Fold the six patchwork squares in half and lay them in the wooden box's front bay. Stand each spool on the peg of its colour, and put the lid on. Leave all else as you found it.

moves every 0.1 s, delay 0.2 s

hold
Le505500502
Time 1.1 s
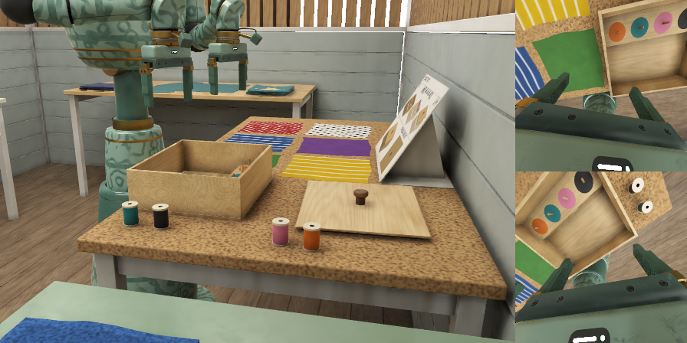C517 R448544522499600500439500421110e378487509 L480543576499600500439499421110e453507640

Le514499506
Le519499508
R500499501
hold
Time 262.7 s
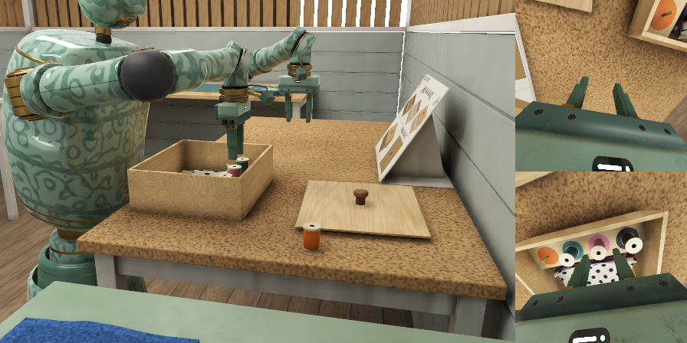C517 R488573518500600500475500403043e452520455 L530566582500600500403500525046e489531639

R519501469e495510489
R519500469
R519500469499500500503
R519500469
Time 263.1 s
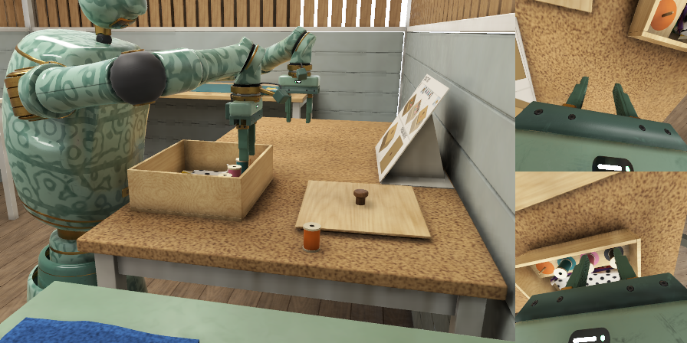C517 R495572505500600500475500403045e449522450 L530566582500600500403500525046e489531639

R518500469
R518500469
R519500469
R519500469
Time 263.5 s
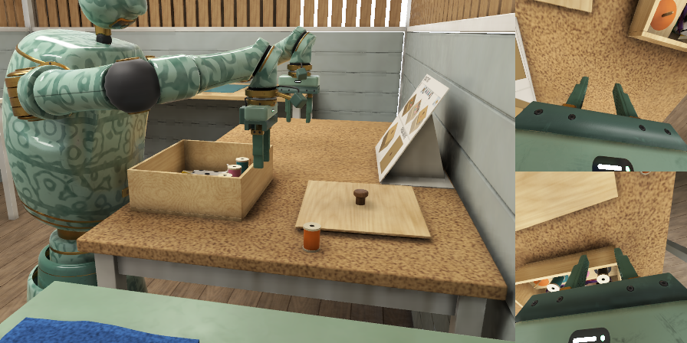C517 R503572492499600500475500403048e448524447 L530566582500600500403500525046e489531639

R519499469500500499503
R519499468
R519500469499500500503
R518500470
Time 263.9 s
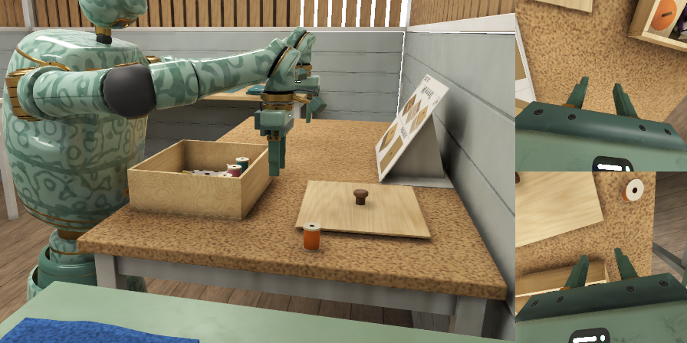C517 R511572479500600500475500403049e447526446 L530566582500600500403500525046e489531639

R518499470
R519499469
R519502470
R516511475
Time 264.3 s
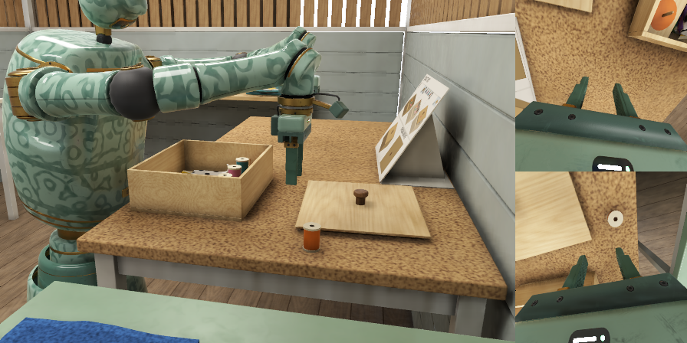C517 R519573465499600500475500403052e449528449 L530566582500600500403500525046e489531639

R512520482499500499503
R507524491
R502524497
R500519500500500499500
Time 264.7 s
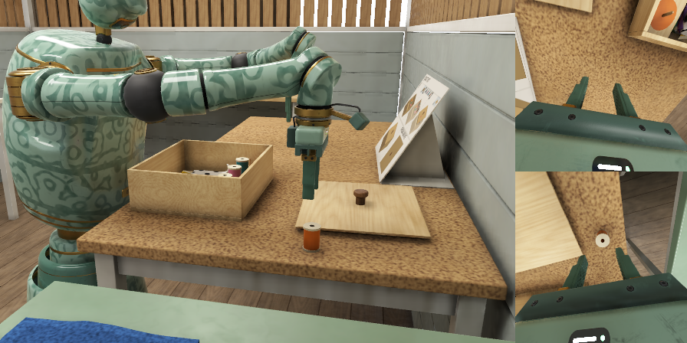C517 R525577455499600500475500403054e453530455 L530566582500600500403500525046e489531639

R500513500
R500506500
hold
hold
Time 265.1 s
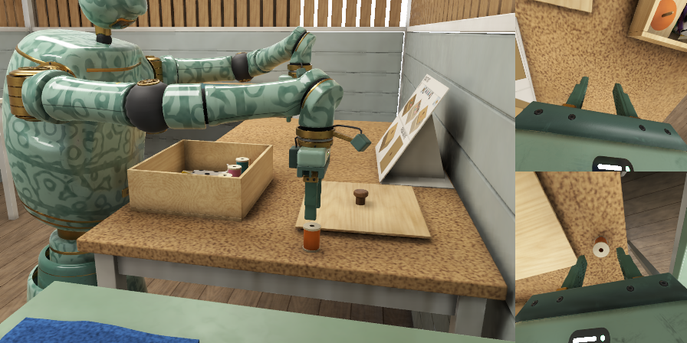C517 R526585454500600500475500403055e453534455 L530566582500600500403500525046e489531639

hold
R499502501
R499506501
R499511500
R499514500
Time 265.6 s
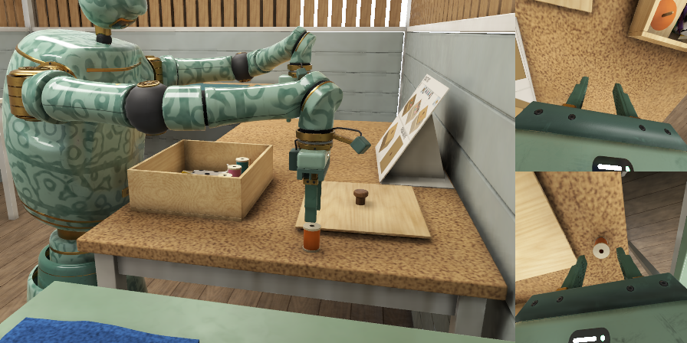C517 R526586454500600500475500403055e453535455 L530566582500600500403500525046e489531639

R499515500
R499515500
R499513500
R500511501
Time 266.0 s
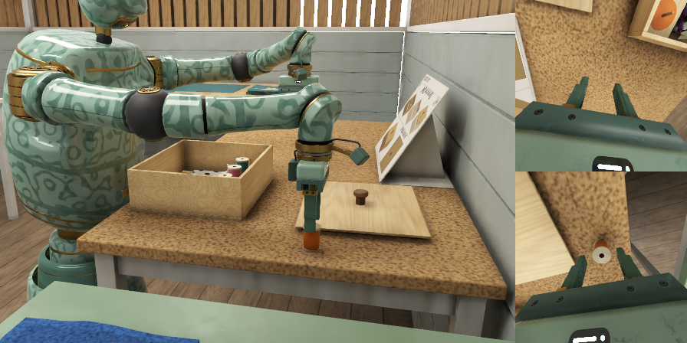C517 R525592454500600500475500403055e453538455 L530566582500600500403500525046e489531639

R500508501
R499505500
hold
R499500500
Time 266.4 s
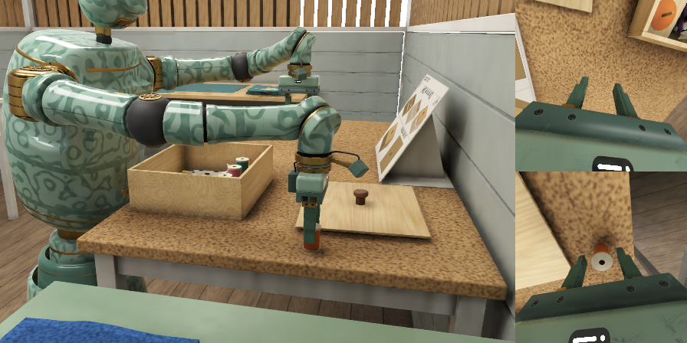C517 R525597454500600500475500403055e453541455 L530566582500600500403500525046e489531639

hold
hold
R500499500500500500496
hold
R500499500500500500496
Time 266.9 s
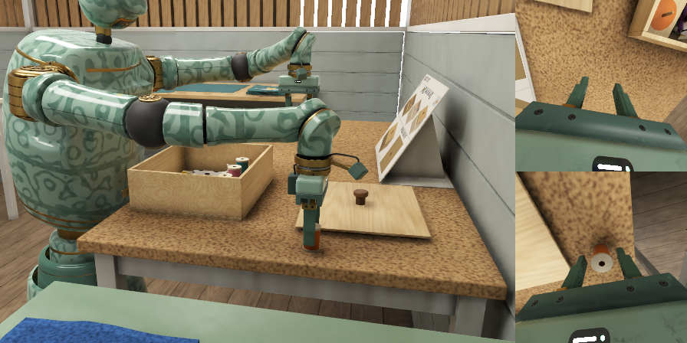C517 R525598454500600500475500403055e453541455 L530566582500600500403500525046e489531639

R499499500
R499499500500500500497
hold
R500499500500500500496
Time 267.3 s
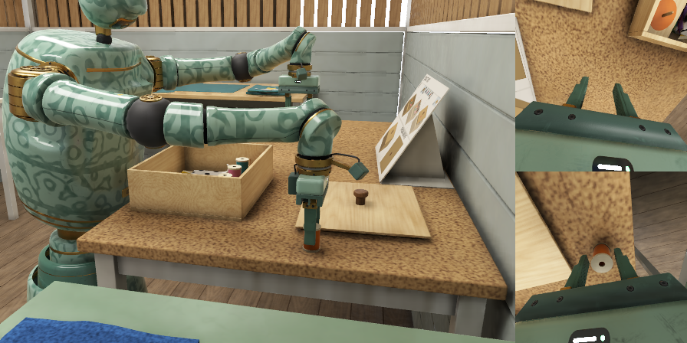C517 R525598454500600500475500403047e453541455 L530566582500600500403500525046e489531639

hold
hold
hold
R499499501500500500495
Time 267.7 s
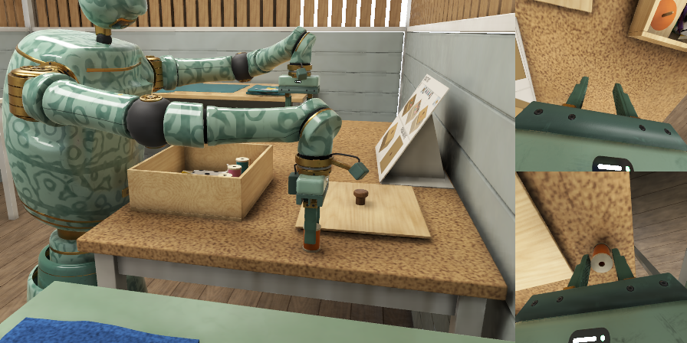C517 R525598454500600500475500403040e453541456 L530566582500600500403500525046e489531639

hold
R499500500500500500495
hold
R499500500500500500496
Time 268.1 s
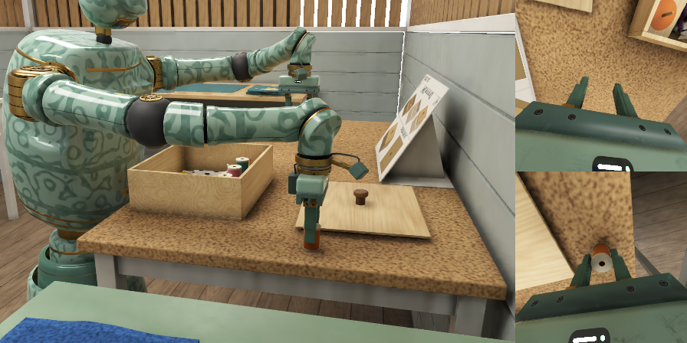C517 R525598454500600500475500403031e453541455 L530566582500600500403500525046e489531639

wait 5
R499493500
R499485500
R498474503
R496468506
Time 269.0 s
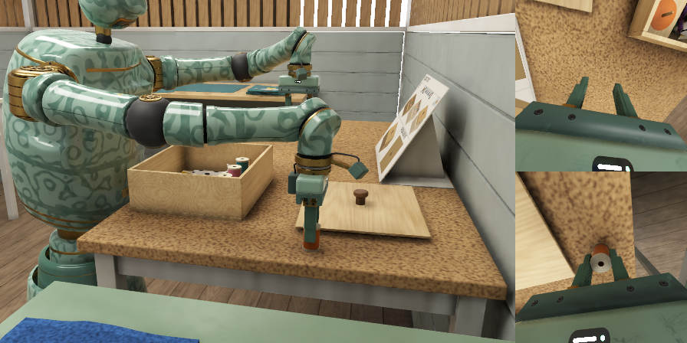C517 R525597454500600500475500403031e453541455 L530566582500600500403500525046e489531639

R495464509
R493465512500500500500
R492466514
R492468516
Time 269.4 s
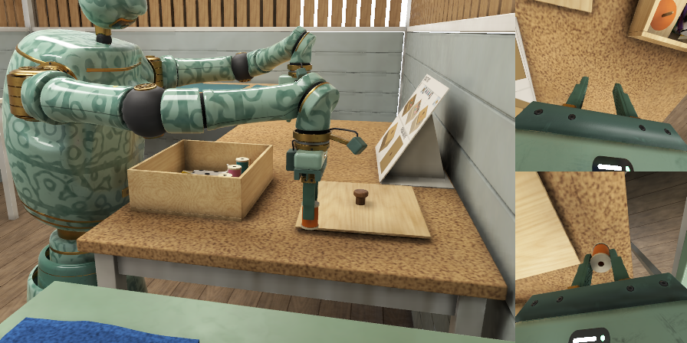C517 R524585456500600500475500403031e452535453 L530566582500600500403500525046e489531639

R491473521
R490478527
R489485531
R488492534
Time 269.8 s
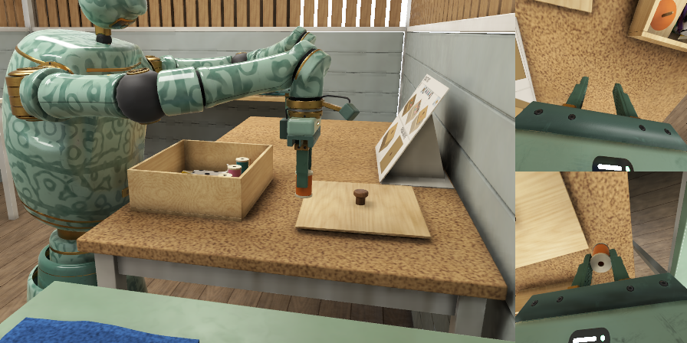C517 R521572463500600499475500403031e451528451 L530566582500600500403500525046e489531639

R488497535
R488500535501500500500
R488500536
R489499536
